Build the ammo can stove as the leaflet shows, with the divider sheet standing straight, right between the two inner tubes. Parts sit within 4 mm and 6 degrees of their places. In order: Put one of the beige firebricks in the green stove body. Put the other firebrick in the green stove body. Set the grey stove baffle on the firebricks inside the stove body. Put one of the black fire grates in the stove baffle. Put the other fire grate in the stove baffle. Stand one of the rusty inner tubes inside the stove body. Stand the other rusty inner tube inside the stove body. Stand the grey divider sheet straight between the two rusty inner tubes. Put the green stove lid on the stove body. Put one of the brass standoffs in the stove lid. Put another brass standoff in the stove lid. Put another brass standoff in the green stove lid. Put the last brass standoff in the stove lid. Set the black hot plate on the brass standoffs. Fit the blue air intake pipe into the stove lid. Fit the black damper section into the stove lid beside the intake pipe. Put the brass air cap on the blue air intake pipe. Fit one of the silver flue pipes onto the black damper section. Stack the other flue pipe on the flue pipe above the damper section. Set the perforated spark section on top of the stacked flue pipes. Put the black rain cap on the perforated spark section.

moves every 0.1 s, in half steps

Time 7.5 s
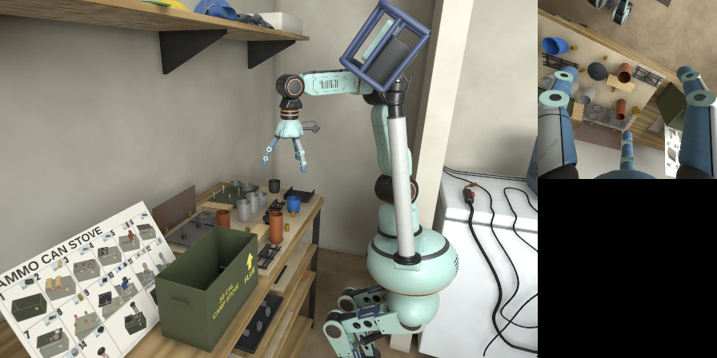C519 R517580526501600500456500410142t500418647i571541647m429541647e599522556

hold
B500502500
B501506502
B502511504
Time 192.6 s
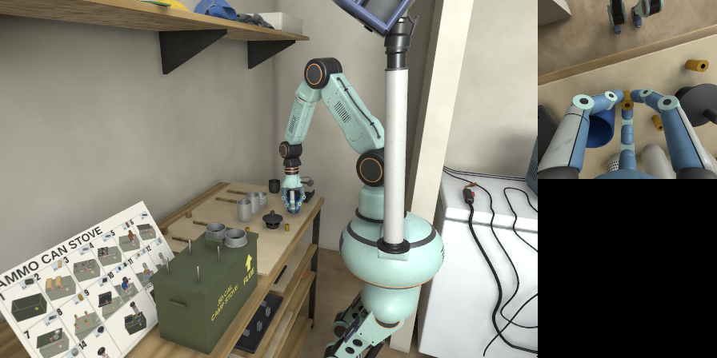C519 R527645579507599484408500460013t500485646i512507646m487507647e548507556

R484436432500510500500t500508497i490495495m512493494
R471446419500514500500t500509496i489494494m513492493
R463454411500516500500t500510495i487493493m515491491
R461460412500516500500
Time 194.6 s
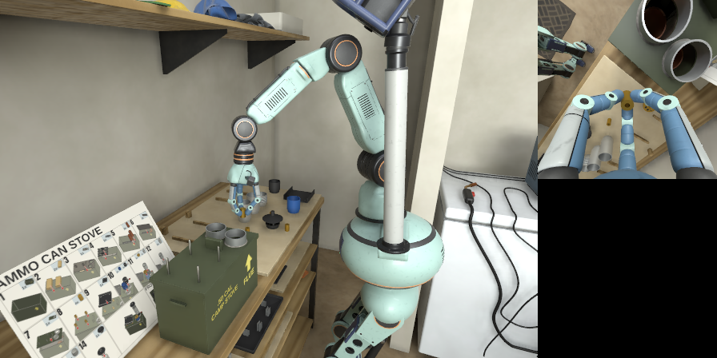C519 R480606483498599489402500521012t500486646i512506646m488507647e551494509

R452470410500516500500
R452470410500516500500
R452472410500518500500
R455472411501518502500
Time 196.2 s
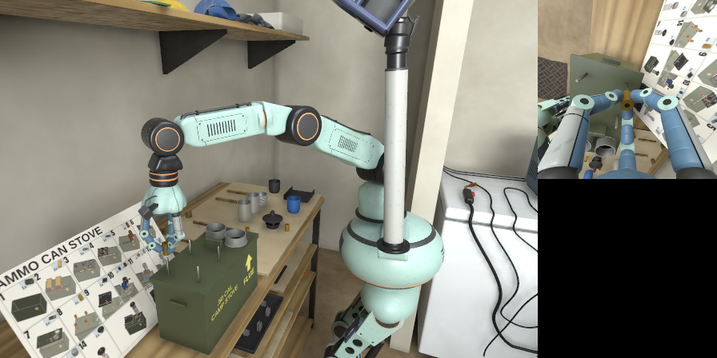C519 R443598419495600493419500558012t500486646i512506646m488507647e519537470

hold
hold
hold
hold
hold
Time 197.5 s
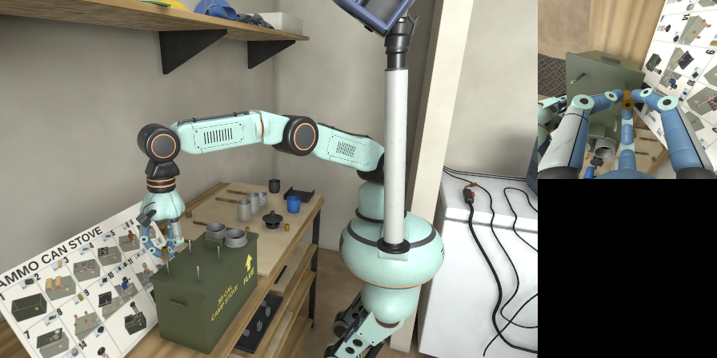C519 R443602419498600496419500559013t500485646i512507647m488507647e517543468

R500512500
R500512500
R500512500t500508497i490495495m511493493
R500510500m512493493
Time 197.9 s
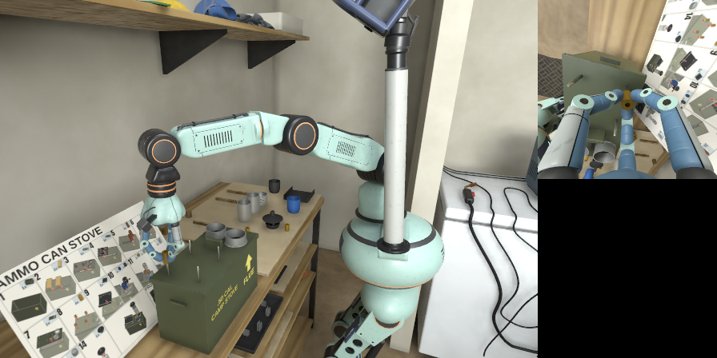C519 R443604419498600496419500559012t500485646i512507647m488507647e517543469

R500510500
R500510500t500508496
R500510500
R500510500
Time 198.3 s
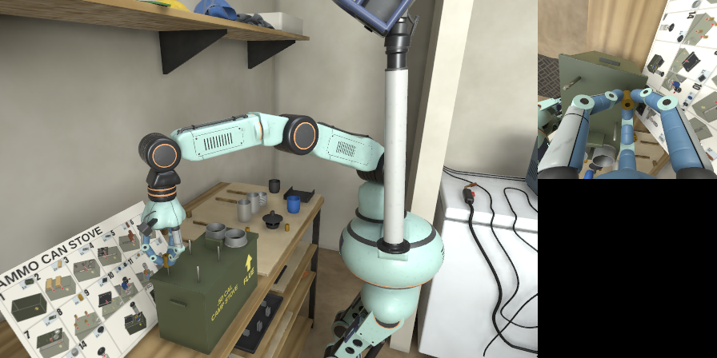C519 R443607419498600496419500559012t500485646i512507647m488507647e517543469

R500512500
R500512500
R498512501
R498510501
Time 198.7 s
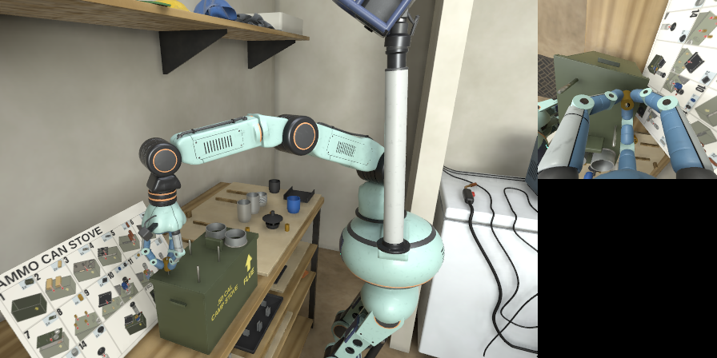C519 R443609419498600496419500559012t500485646i512506646m488507647e517543469

R500510500
R500510500
R500512500
R500512500
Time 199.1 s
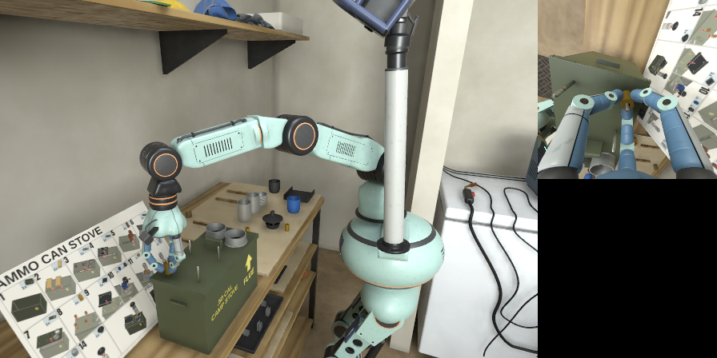C519 R443612419498600496419500559012t500485646i512506646m488507647e517543469

R500510500
R500510500
R500510500t500509496i489495495m513492493
R500500500t500510496i488495494m514491492
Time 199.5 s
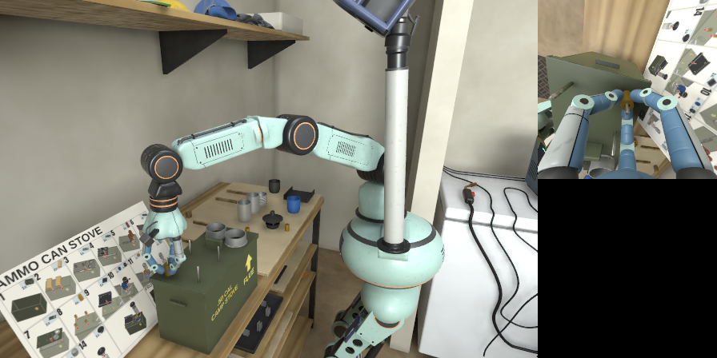C519 R443612419497600496419500559012t500485646i512506646m488507647e517543469

Rt500510495m514491491
Ri488494493
hold
hold
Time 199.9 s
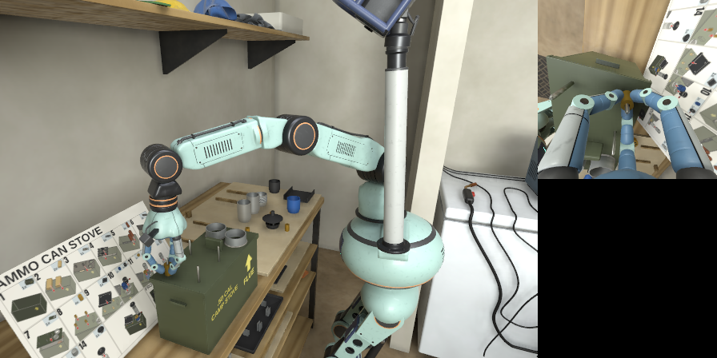C519 R443612419498600496419500559013t500485646i512507646m487507647e517543469

hold
Rt500508497i491496496m511493494
Rt500503499i497499499m504498498
Rt500499500i501501500m499501500
Rt500497500i503502500m497502500
Rt500495500i504502500m496502500
Rt500493500i506504500m494503500
Rt500496500i505503500m496502500
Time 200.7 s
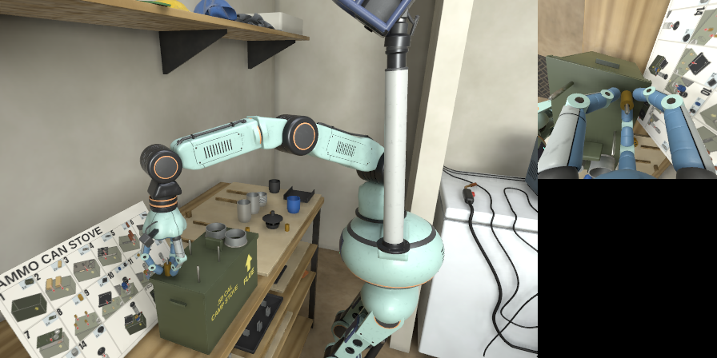C519 R443612419498600496419500559025t500479646i517510646m482510647e517543469

hold
R500498500
R500490500
R500482500
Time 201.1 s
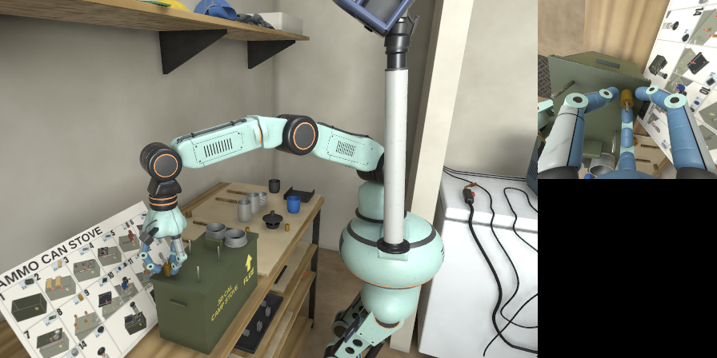C519 R443611419498600496419500559028t500478646i519511646m481511647e517543469

R500474500
R500468500
R500470500
R500476500
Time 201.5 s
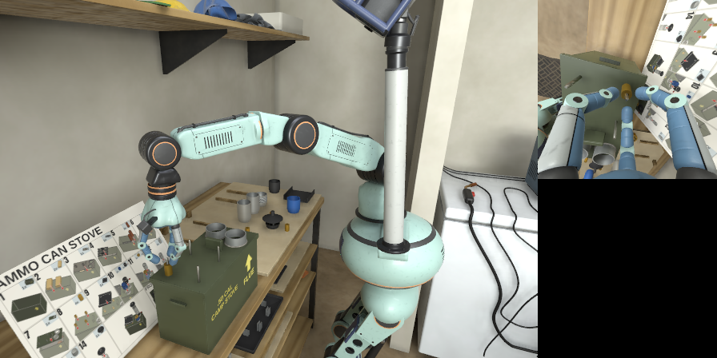C519 R443605419498600496419500559028t500478646i519511646m481511647e517542469

R500488500
hold
R500500500
hold
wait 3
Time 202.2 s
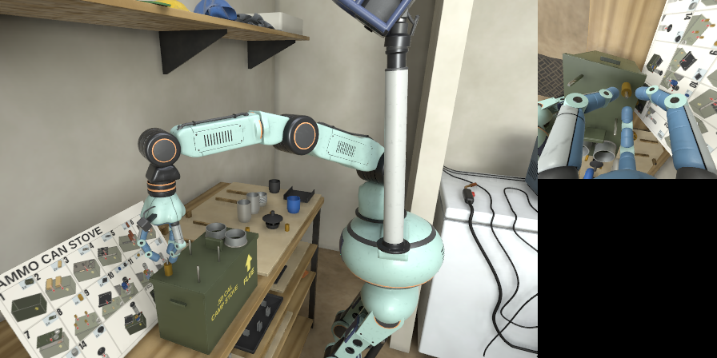C519 R443604419498600496419500559028t500478646i519511646m481511647e517543469

R506484505t500497500i503502500m497502500
R514464512
R526448532
R536446550m499501500
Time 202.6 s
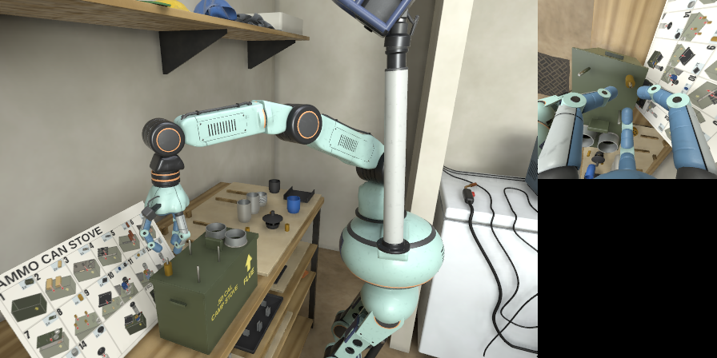C519 R446597422498600496419500559034t500475646i522513646m478512647e521533472

R540460571502500499500
R543480587
R541498594501500498500
R537512595
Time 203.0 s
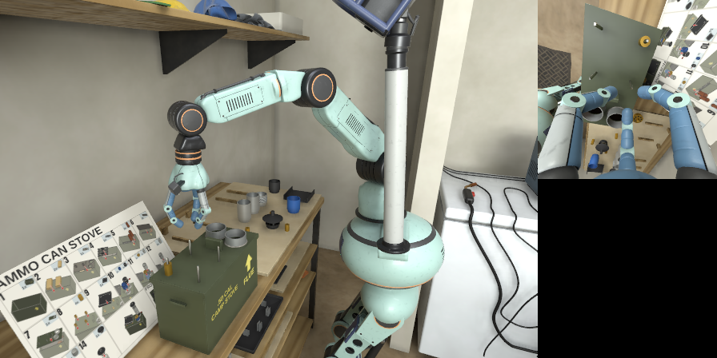C519 R455592440498600497419500559034t500475646i522513646m478513647e531513485

R533522597
R533528595
R533532595504500499500
R531534595
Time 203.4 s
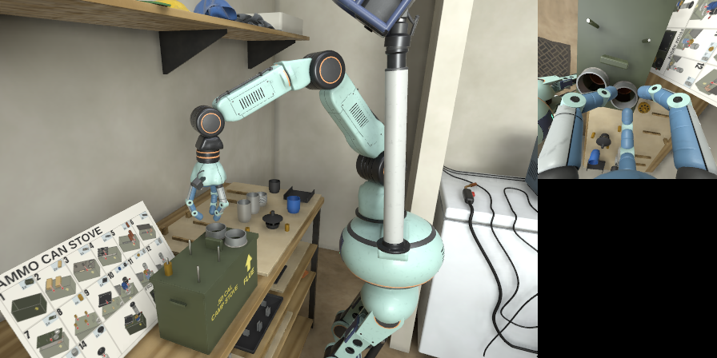C519 R462598461498600497419500559034t500475646i522513646m478513647e538503497

R530534593
R530534593501500498500
R531534595
R530534593
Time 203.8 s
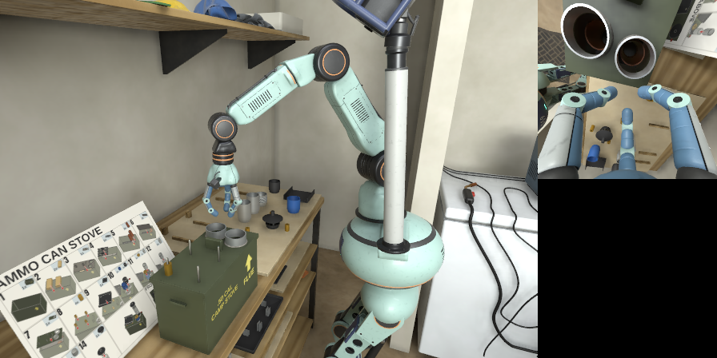C519 R469605482499600498419500559034t500475646i522513646m478513647e542499505

R530534593504500499500
R530534591
R530534591
R530534593
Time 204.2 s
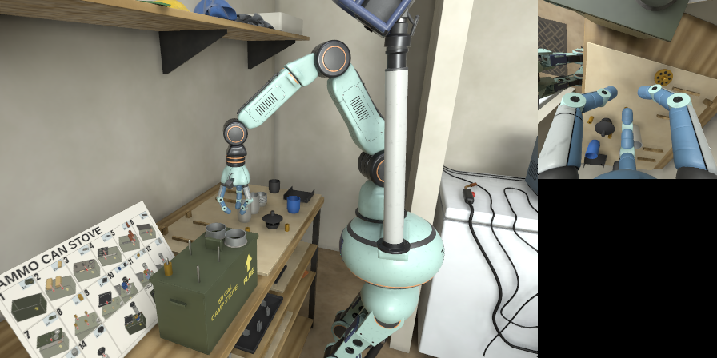C519 R476613502499600499419500559034t500475646i522513646m478513647e545497513

R529538596
R526540593504500499500
R522546587
R520552586
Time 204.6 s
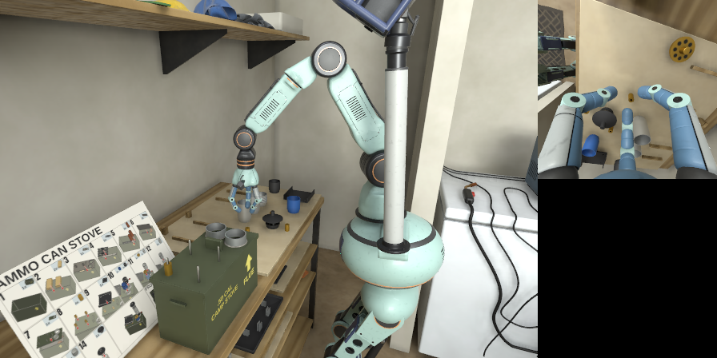C519 R482622523500600499419500559034t500475646i522513646m478513647e544498520

R512562582
R504570574502500499500
R494576556
R486572538
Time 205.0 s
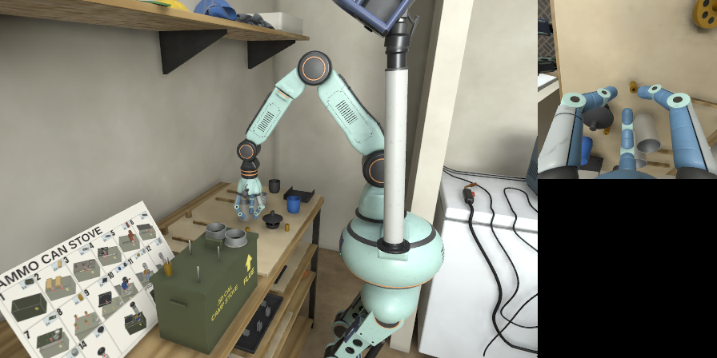C519 R483636538500600500419500559034t500475646i522513646m478513647e535505528

R485558521
R488540510
R492520502
hold
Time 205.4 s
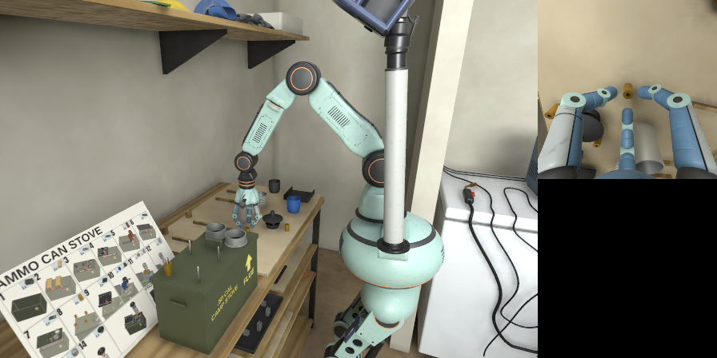C519 R480646541500600500419500559034t500475646i522513646m478513647e528511530

hold
hold
hold
R499516502
R497530505
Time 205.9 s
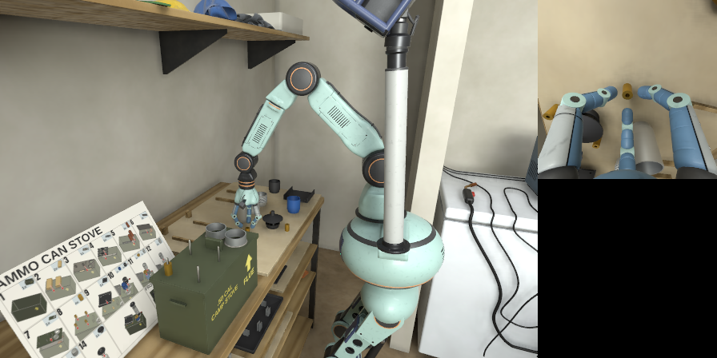C519 R480647542500600500419500559034t500475646i522513646m478513647e527512530

R497534505
R501528502
R502516499
hold
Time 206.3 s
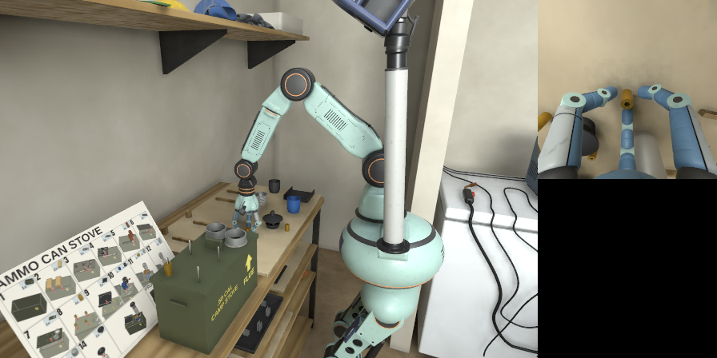C519 R480653542500600500419500559034t500475646i522513646m478513647e524515532

R500500500
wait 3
Rt500504500i496498500m505497500
hold
Rt500504500i496498500
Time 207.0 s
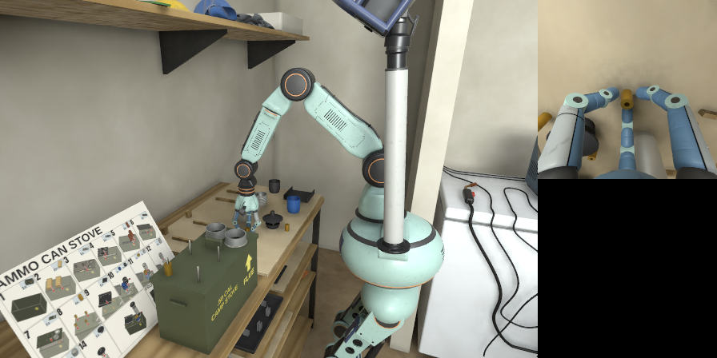C519 R480653542500600500419500559027t500478646i519511646m482510647e524515532

Rt500504500i496498500m505497500
Rt500504500i496498500m505497500
Rt500504500i496497500m505497500
Rt500504500i496497500m505497499
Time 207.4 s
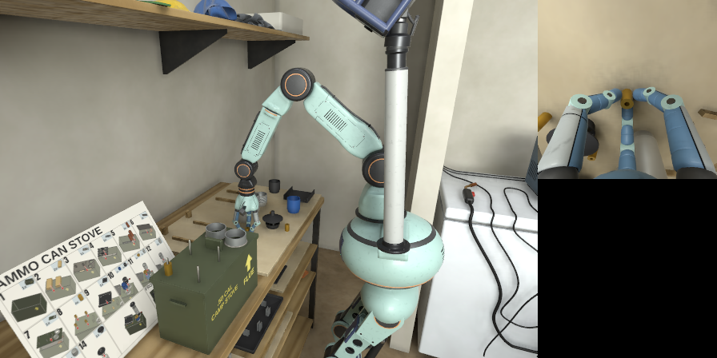C519 R480653542500600500419500559017t500483646i515509647m487508647e524515532

Rt500504500i496497500m505497499
Rt500502500i496498500m501500500
Rt500502499i497498498m504498498
Rt500506497i492495495m509495495
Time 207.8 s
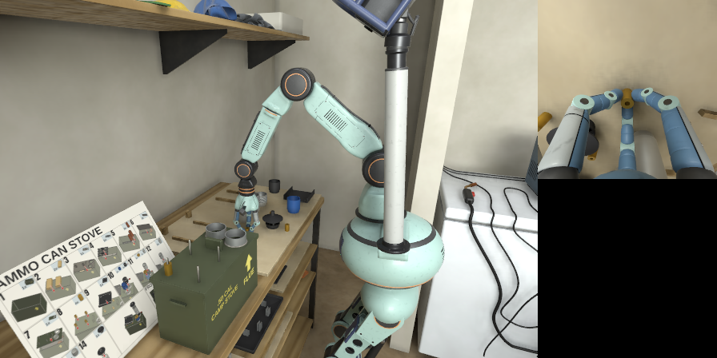C519 R480653542500600500419500559014t500484647i513508647m488507647e524515532

Rt500508496i491495494m511494494
hold
Rm509495495
hold
hold
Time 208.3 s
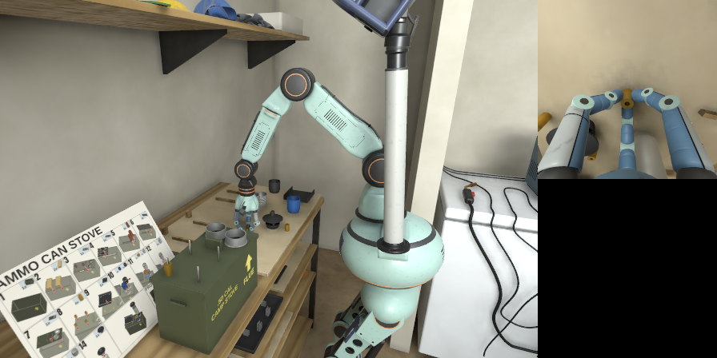C519 R480653542500600500419500559012t500485646i513507646m489506646e524515532

R502480499
R508456498
R518430490
R527416479i491495495m510494494
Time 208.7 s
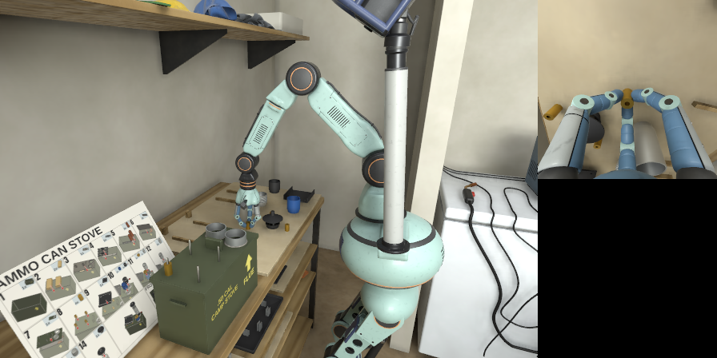C519 R482644541500600500419500559012t500485646i513507646m489506646e530509530

R527408465t500508496i489494495m511493494
R523410451t500509496i488493494m512493493
R516414435t500510495i488493493m513493492
R508424422499500498500
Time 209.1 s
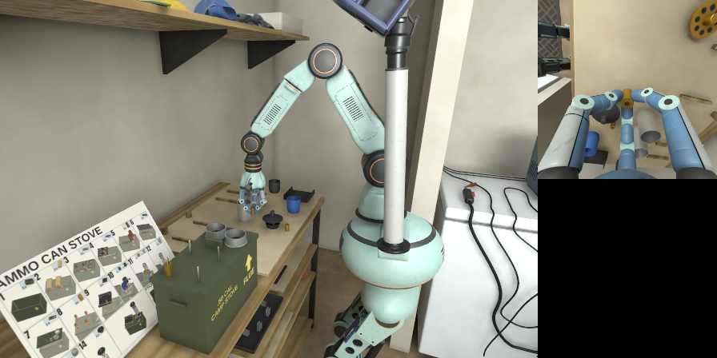C519 R487625531499600501419499559012t500485646i513507646m489506646e545497523

R499434413
R492446404m513493493
R486456400
R482464397
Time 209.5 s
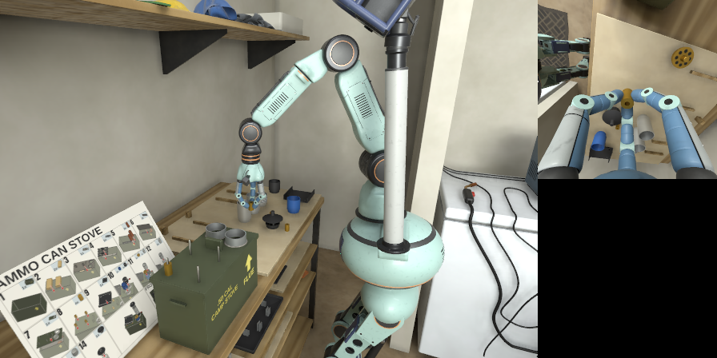C519 R486612511500600501419499559012t500485646i513507646m489506646e552493515

R479470396498500499500
R478472394
R478472394
R479472396
